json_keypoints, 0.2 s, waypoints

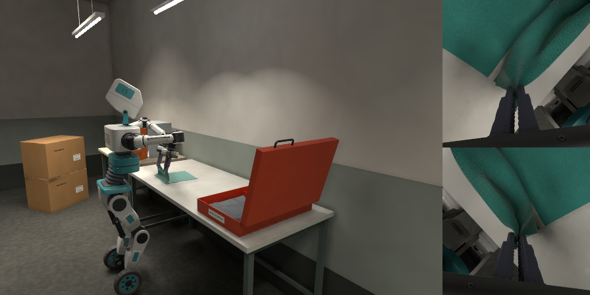R 334 -105 904, -28 2 -96, 67 -71 -21, 8. L 347 94 903, -28 2 -96, -65 -74 18, 6. Base. Camera -467 -2170 1512, 53 83 -19, 84 -54 1
{"right": {"points": [367.6, -107.4, 1018.8, 324.7, -94.9, 906.6, 343.4, -114.6, 900.7]}, "left": {"points": [381.5, 92.1, 1017.6, 339.0, 84.7, 904.9, 356.0, 104.3, 900.2]}, "base": [0.0, 0.0, 0.000]}

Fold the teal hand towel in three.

{"right": {"points": [384.6, -107.0, 999.3, 334.6, -94.1, 890.2, 352.1, -112.9, 883.2]}, "left": {"points": [399.2, 92.4, 999.2, 349.6, 85.5, 889.4, 366.5, 105.3, 883.7]}, "base": [-0.1, 0.0, 0.000]}
